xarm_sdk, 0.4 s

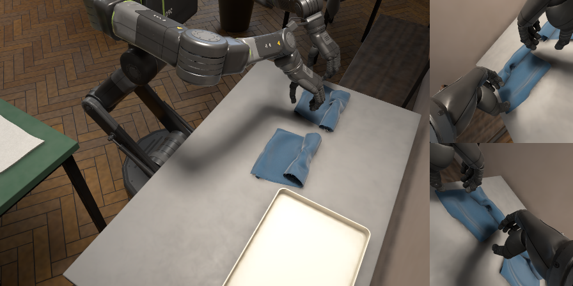R 520 19 75, 0 -1 -100, 95 30 0, 40, tips 15 19 124, 21 74 125, 4 74 125, -13 74 122, -27 77 109. L 518 181 76, 0 0 -100, -95 30 0, 40, tips 15 -20 124, 21 -74 125, 4 -74 125, -13 -74 122, -28 -77 110. Base. Camera 640 -800 767, -30 58 -75, 88 48 1
right.set_servo_cartesian([520.2, 19.2, 74.8, 179.9, 0.6, 107.3])
right.set_gripper_position(350)
right.move_thumb(15.4, 19.3, 124.4)
right.move_index(20.7, 73.8, 125.4)
right.move_middle(3.9, 73.8, 124.9)
right.move_ring(-12.9, 74.3, 121.8)
right.move_little(-27.5, 76.9, 109.0)
left.set_servo_cartesian([518.3, 180.7, 75.9, -180.0, 0.2, -107.6])
left.set_gripper_position(352)
left.move_thumb(14.9, -19.5, 124.3)
left.move_index(21.0, -74.1, 125.0)
left.move_middle(4.1, -74.3, 125.0)
left.move_ring(-12.6, -74.1, 122.0)
left.move_little(-27.9, -76.8, 109.5)
base.move(0.0, 0.0, 0.0)

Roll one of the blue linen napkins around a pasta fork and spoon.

right.set_servo_cartesian([523.4, 67.2, 31.7, 179.9, 0.3, 115.2])
right.set_gripper_position(351)
right.move_thumb(15.2, 18.9, 124.4)
right.move_index(20.8, 73.8, 125.4)
right.move_little(-27.4, 76.9, 109.0)
left.set_servo_cartesian([517.1, 196.6, 32.4, -179.9, -0.1, -112.8])
left.move_thumb(14.7, -19.2, 124.0)
left.move_ring(-12.5, -75.0, 122.3)
left.move_little(-28.0, -76.9, 109.0)
base.move(0.0, 0.1, 0.0)
